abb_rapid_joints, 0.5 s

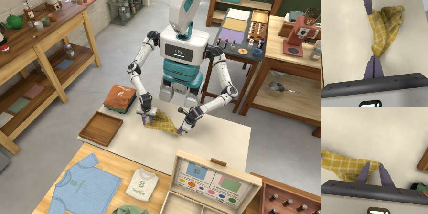R joints 72 6 -70 57 -115 94 36, 567 -50 844, 0 0 -100, 18 -98 0, 36. L joints 67 36 -61 74 -95 87 -56, 559 184 876, 1 -34 -94, -100 -4 0, 2. Torso joints 355. Base. Camera 1292 377 2018, -59 -26 -76, -41 91 0
T_ROB_R: MoveAbsJ [71.6,5.9,-69.8,56.6,-115.5,94.3,35.8], vmax, fine, tool0;
T_ROB_R: g_MoveTo 35.6;
T_ROB_L: MoveAbsJ [66.5,36.4,-61.1,73.9,-95.4,86.9,-55.8], vmax, fine, tool0;
T_ROB_L: g_MoveTo 2.0;
Set_torso [355.5];
Set_base [0.0,0.0,0.0];

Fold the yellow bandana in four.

T_ROB_R: MoveAbsJ [71.1,5.7,-70.0,56.2,-115.7,93.6,36.3], vmax, fine, tool0;
T_ROB_L: g_MoveTo 3.3;
Set_base [-0.1,0.0,0.0];
